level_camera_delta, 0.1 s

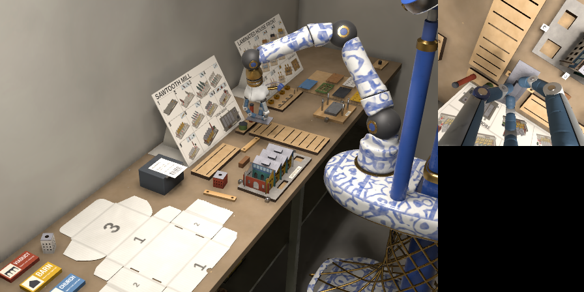R 145 1057 1921, 15 97 17, -50 22 -84, 17, tips 0 -4 144, 21 11 146, -19 10 146. Base. Camera 1180, -1 53 85, 100 1 0

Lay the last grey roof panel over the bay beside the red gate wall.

R500500500500500500485t500505497i486495494m515496494 B499524499
